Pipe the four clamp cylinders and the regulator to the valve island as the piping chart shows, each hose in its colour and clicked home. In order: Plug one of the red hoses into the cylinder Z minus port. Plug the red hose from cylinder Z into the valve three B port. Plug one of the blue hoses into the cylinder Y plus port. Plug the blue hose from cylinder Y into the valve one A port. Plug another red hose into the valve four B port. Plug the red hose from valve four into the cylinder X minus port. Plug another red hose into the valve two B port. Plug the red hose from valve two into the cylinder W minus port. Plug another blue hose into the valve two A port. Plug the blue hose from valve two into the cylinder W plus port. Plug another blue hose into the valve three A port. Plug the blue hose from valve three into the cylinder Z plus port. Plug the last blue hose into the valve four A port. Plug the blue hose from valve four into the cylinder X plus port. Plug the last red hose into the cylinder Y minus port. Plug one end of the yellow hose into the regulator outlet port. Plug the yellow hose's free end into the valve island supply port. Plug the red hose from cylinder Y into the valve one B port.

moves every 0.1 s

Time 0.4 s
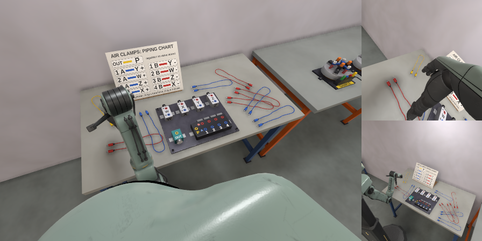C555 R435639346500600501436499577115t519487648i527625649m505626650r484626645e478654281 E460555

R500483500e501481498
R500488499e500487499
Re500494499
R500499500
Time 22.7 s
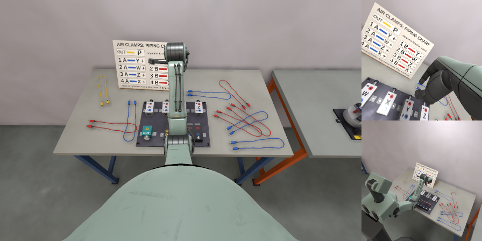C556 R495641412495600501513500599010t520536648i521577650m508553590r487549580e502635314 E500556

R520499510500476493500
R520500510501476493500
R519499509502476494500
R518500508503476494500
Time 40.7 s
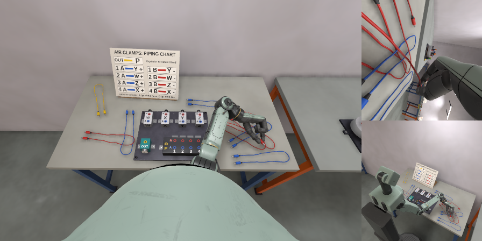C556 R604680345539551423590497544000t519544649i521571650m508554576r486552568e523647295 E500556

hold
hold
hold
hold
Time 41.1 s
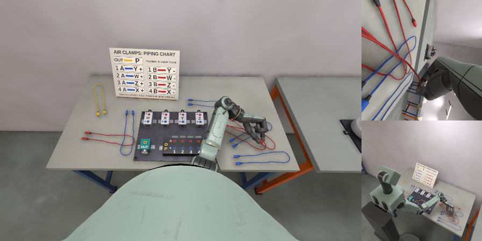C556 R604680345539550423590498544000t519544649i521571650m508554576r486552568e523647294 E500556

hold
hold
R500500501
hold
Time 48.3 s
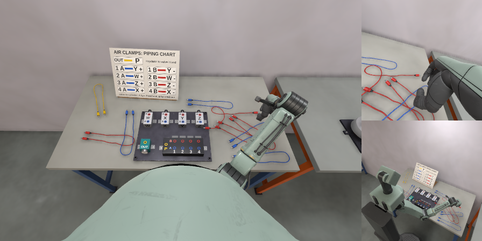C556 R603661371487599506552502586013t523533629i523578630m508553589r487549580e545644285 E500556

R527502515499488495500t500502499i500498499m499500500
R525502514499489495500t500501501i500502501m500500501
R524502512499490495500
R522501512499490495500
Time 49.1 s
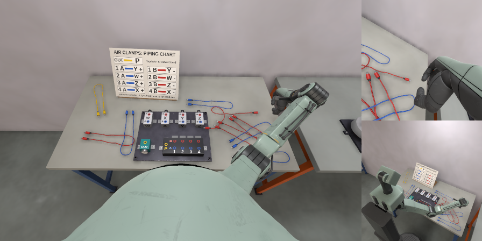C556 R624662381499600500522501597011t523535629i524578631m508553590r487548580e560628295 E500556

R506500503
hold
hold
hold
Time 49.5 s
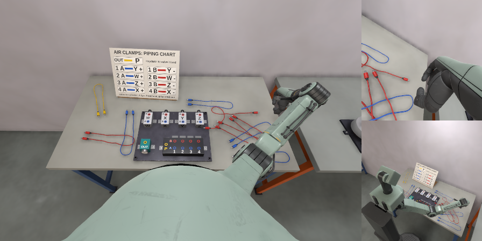C556 R625662382500600500521500598011t523535629i524578631m508553590r487548580e561626296 E500556

hold
R500500500500499500500
hold
hold
hold
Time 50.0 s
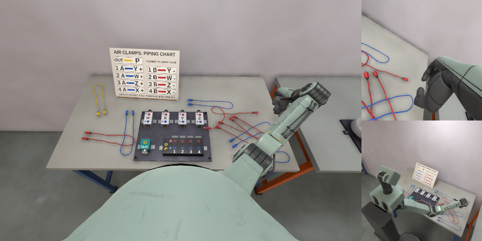C556 R625662382500600500521500598011t523535629i524578631m508553590r487548580e562626296 E500556

B504500500
B515500500
B528500500
B537500500
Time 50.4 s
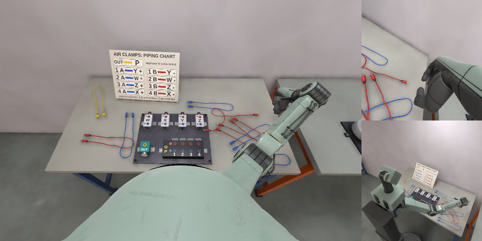C556 R625662383500600500521500598011t523535629i524578631m508553590r487548580e562626298 E500556

B539500500
B532500500
B519500500
hold
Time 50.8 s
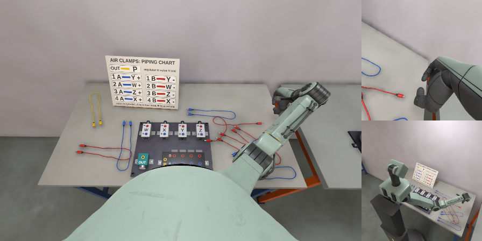C556 R625663381500600499521501598011t523535629i524578631m508553590r487548580e562626294 E500556

hold
hold
hold
hold
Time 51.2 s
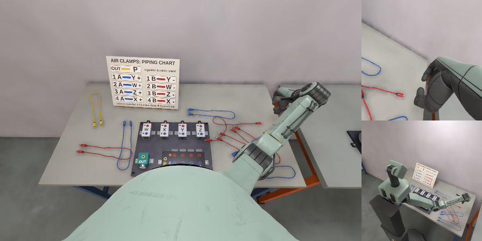C556 R625662382500600500521500598011t523535629i524578631m508553590r487548580e562626296 E500556

R500503501
R500505499
R500511499
R499517501
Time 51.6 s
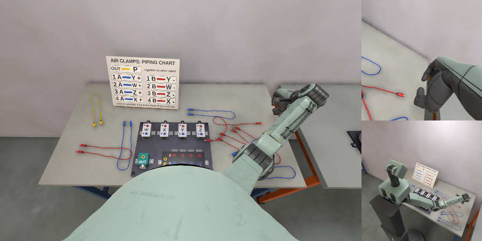C556 R625664382500600500521500598011t523535629i524578631m508553590r487548580e561626296 E500556

R499521502
R499524502
R499522500
R499518500
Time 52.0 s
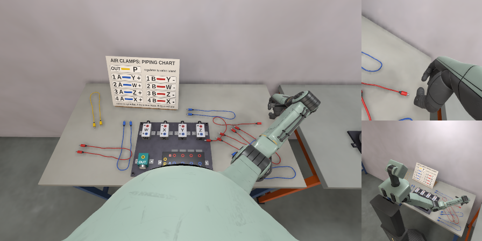C556 R625675382499600499520501598011t523535629i524578631m508553590r487548580e560628295 E500556

R500512500
R500508501
hold
hold
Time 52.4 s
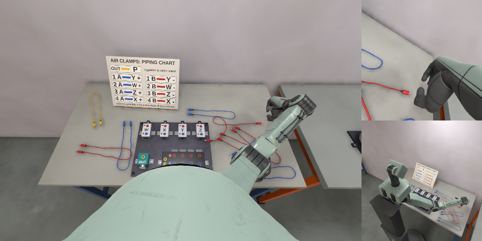C556 R625679383500600500521500598011t523535629i524578631m508553590r487548580e560628295 E500556

hold
R500500499
hold
hold
hold
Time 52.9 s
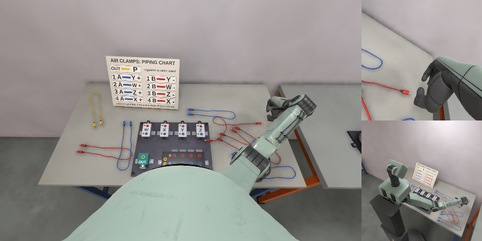C556 R625679383500600500521500598011t523535629i524578631m508553590r487548580e560628295 E500556

R499504500
R498509500
R497516499500501500500
R496521498
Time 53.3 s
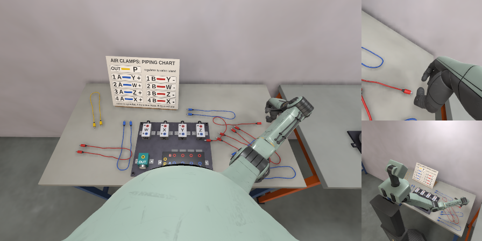C556 R624683383500600500521500598011t523535629i524578631m508553590r487548580e559629295 E500556

R495527498500501500500
R495530498
R495528498500501499500
R497523499
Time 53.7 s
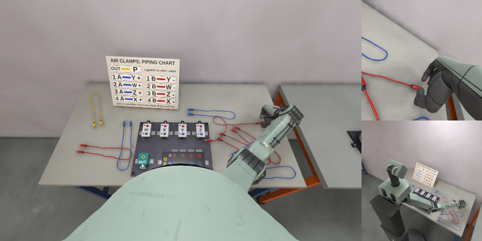C556 R622696382500600499523501597011t523535629i524578631m508553590r487548580e557632293 E500556

R499517500
R499512500
R499507500
R500504500
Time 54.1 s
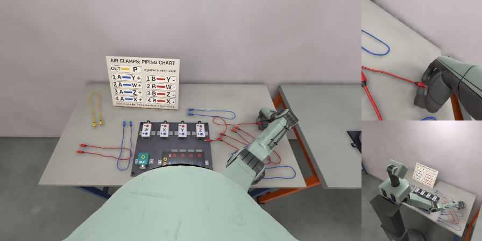C556 R622702382500600500523500597011t523535629i524578631m508553590r487548580e557632294 E500556

R500502500
hold
hold
R500501500
hold
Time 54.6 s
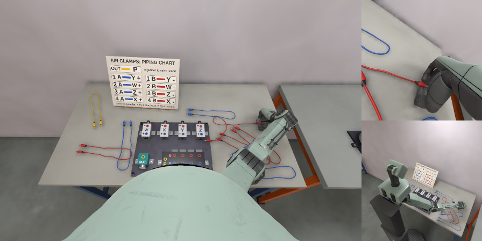C556 R622703382500600500523500597011t523535629i524578631m508553590r487548580e557631294 E500556

R500501500
hold
Ri499501500
hold
Rt500502500i500499500
Rt500505500i501496501
hold
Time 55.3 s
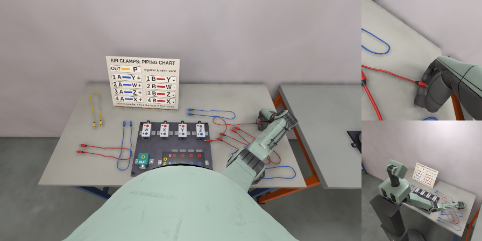C556 R622703382500600500523500597009t523537629i524577630m508553590r487548580e557631294 E500556

Ri500495500
Ri500495500
Ri500495500
Rt500501500i501495501
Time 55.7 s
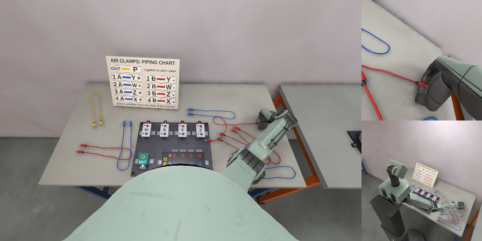C556 R622703382500600500523500597003t523540629i524571630m508553590r487548580e557631294 E500556

Rt500500499i500499499m500500499
Rt500504497i501496497m500500497r500501497
Rt501508495i502493495m500499496r500500496
Rt501508496m500500496
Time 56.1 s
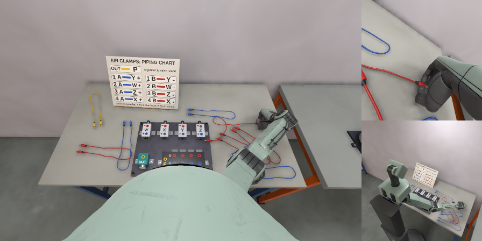C556 R622703382500600500523500597001t523541627i525569629m508552587r487548577e557631294 E500556

Rt501509497i501492497m500500496r500500496
R500499500m500500496
R500495500i501491497m500500496r500500497
R500491500t501509497m500500496r500501497
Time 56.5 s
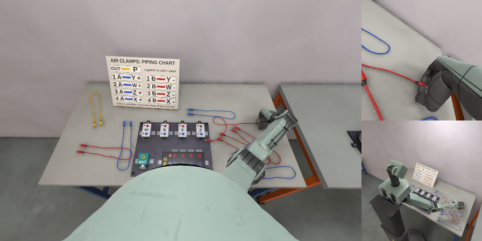C556 R622702382500600500523500597000t523542628i525568630m508552582r487548573e557632294 E500556

R500486500i502490495m500500496r500501497
R499483500
R500485500m500501497r500501497
R500490500
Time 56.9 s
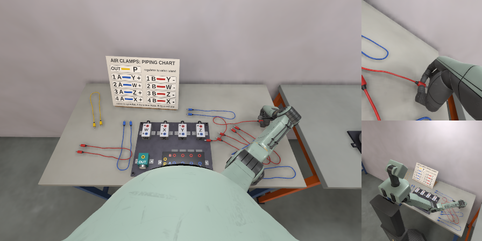C556 R622696382501600500523500597000t523542628i525568630m508553578r487550570e556632293 E500556

R500495500
Rm500501499r499502499
hold
hold
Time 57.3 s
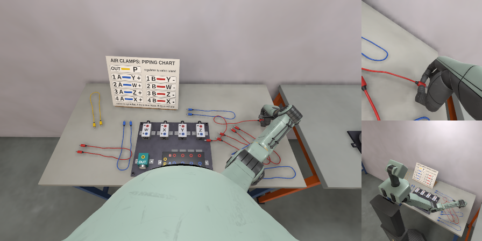C556 R622694382500600500523500597000t523542628i525568630m508554576r486551568e556632293 E500556

R500499500
R500495500
R499490499
R497483498500501499500
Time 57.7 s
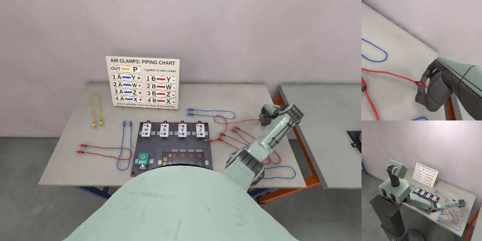C556 R622692381501600500523500597000t523542628i525568630m508554576r486552568e556633293 E500556

R494475497501502498500
R490469495501503497500
R486467493500504497500
R483465493500504496500
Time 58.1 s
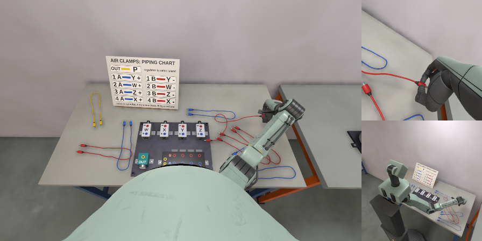C556 R619681380504600501526498596000t523542628i525568630m508554576r486552568e551638290 E500556

R481464491501505494500
R479465490501507493500
R476463489500508493500
R473460488499508492500
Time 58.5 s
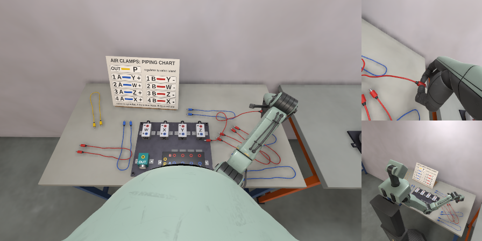C556 R609663375516599502536492593000t523542628i525568630m508554576r486552568e541645286 E500556

R471457487499509491500
R468453485499510490500
R465449484499512489500
R463447484498513489500
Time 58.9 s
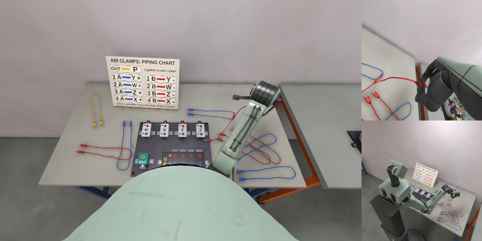C556 R596642368532595499549485586000t523542628i525568630m508554576r486552568e532648287 E500556

R463446485497512489500
R464446486497513488500
R465447487497514488500
R466447489496513489500
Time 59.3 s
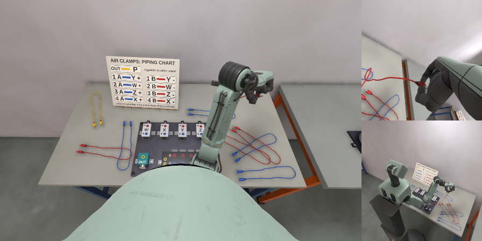C556 R580618361547588490561476575000t523542628i525568630m508554576r486552568e522645298 E500556

R467447490495513489500
R467448490495514489500
R467449489495514490500
R466449487494514490500t502509496r500500499
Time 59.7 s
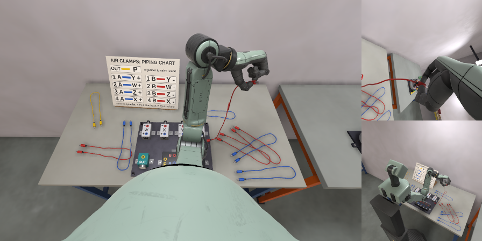C556 R566594355557578475571469564000t523542628i525568630m508554576r486552568e511635313 E500556

R466448485494514490500
R469450485495513491500
R474454486495511493500
R481459489496508495500
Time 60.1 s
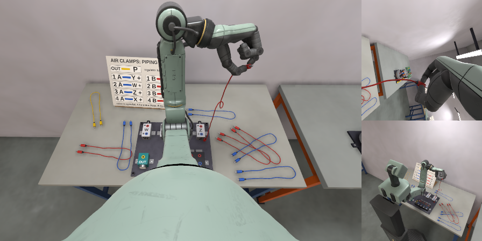C556 R555575348560570461576463553000t523542628i525568630m508554576r486552567e498623325 E500556

R488463493497505496500
R495466496498503498500
R498468499
R500468500
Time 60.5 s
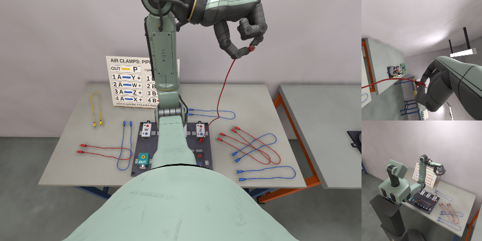C556 R550559345560566455578462549000t523542628i525568630m508554576r486552567e494611332 E500556

R500468500
R500466500
R500463500
R500461500
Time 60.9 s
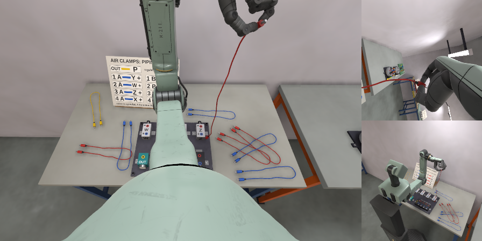C556 R550542345560566455578462549000t523541628i525568630m508554576r486552567e493597339 E500556

R501460500
R501460499
R500461499
R500467500
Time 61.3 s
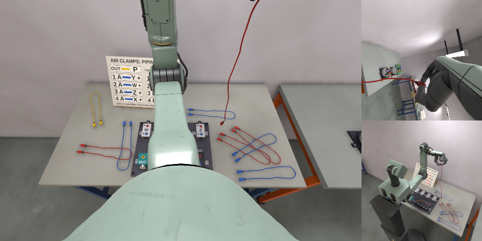C556 R550526345560566455579462549000t523542628i525568630m508554576r486552567e493580344 E500556

R500474500
R500482500
R500488500
R500494500
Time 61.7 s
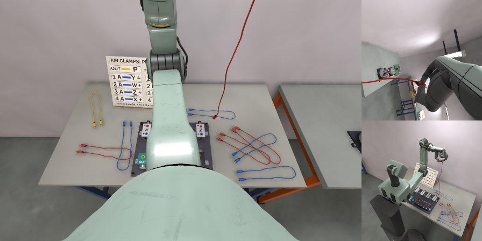C556 R550516345560566455578462549000t523541628i525568630m508554576r486552567e493571345 E500556

hold
hold
hold
hold
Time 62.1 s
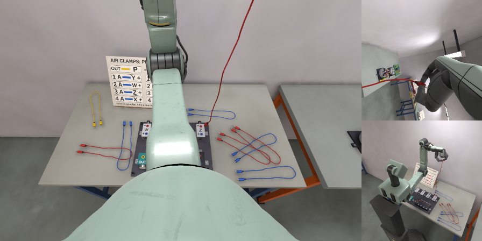C556 R550515345560566455578462549000t523541628i525568630m508554576r486552567e493571345 E500556

hold
hold
hold
hold
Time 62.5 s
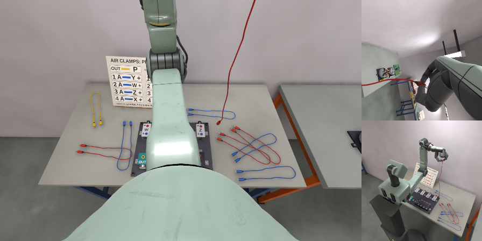C556 R550515345560566455578462549000t523541628i525568630m508554576r486552567e493571345 E500556

hold
hold
hold
hold
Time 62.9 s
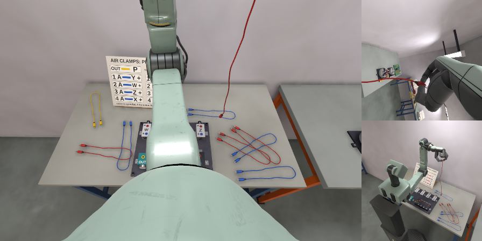C556 R550515345560566455578462549000t523541628i525568630m508554576r486552567e493571345 E500556

hold
hold
hold
hold
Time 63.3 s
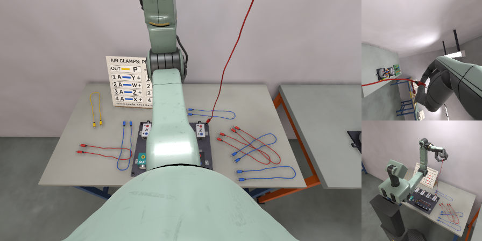C556 R550515345560566455578462549000t523541628i525568630m508554576r486552567e493571345 E500556

Rt502509497i501490494
hold
hold
hold
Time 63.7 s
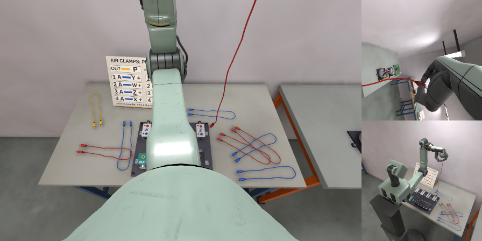C556 R550515345560566455578462549001t524541629i525568630m508554576r486552567e493571345 E500556

hold
hold
hold
hold
